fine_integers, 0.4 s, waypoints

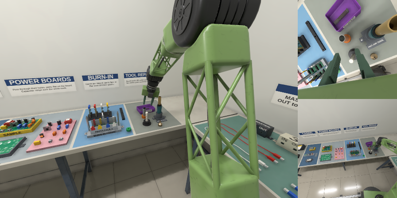R 790 56 899, 31 13 -94, -13 -97 -18, 42. Base. Head -10 22. Camera 31 179 1248, 91 -16 -37, -17 -99 0
78996,5640,89925,-29399,2383,-4491,4229,0,0,0,-1723,3822

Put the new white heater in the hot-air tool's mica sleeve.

74227,6781,88589,-30529,-1449,-6361,4229,-1,1,0,-1752,3823
